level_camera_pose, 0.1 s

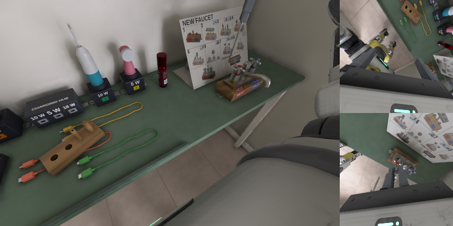R 247 150 542, 0 100 -1, 23 2 97, 13. L -172 -66 77, 0 100 0, 28 0 96, 110. Base. Head -30 50. Camera 463, 0 77 64, 100 0 0
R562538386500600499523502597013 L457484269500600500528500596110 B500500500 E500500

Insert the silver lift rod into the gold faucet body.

R573538392500600499523501597000
